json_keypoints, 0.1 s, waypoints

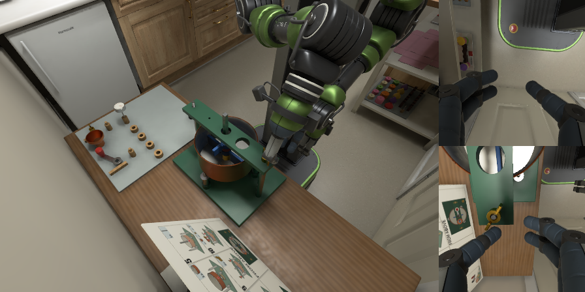R 444 255 1020, 0 -1 -100, -100 -7 1, 29, tips 0 -22 145, 12 24 147, -12 23 146. L 152 221 726, 0 0 -100, -100 1 0, 36, tips 0 27 146, 12 -26 147, -12 -26 147. Base. Camera 725 387 1429, -39 -46 -80, -72 70 -4
{"right": {"points": [444.3, 256.5, 1140.0, 468.1, 257.1, 1019.9, 419.5, 253.8, 1020.1], "thumb": [0.0, -22.3, 145.2], "index": [11.5, 23.5, 146.8], "middle": [-11.5, 23.4, 146.5]}, "left": {"points": [152.4, 221.7, 846.1, 124.4, 221.5, 726.1, 180.6, 221.2, 726.1], "thumb": [0.0, 26.9, 145.8], "index": [11.5, -26.4, 146.7], "middle": [-11.5, -26.4, 146.9]}, "base": [0.0, 0.0, 0.000]}

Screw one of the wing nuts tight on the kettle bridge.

{"right": {"points": [463.5, 230.4, 1139.8, 488.2, 231.4, 1019.8, 438.0, 228.1, 1019.9], "thumb": [0.0, -24.6, 146.2], "index": [11.5, 23.7, 146.8], "middle": [-11.5, 23.6, 146.4]}, "left": {"points": [151.6, 222.3, 846.1, 124.1, 221.5, 725.8, 181.1, 221.1, 726.3], "thumb": [0.0, 27.4, 145.4], "index": [11.5, -26.3, 146.7], "middle": [-11.5, -26.3, 147.0]}, "base": [0.4, -0.3, 0.000]}
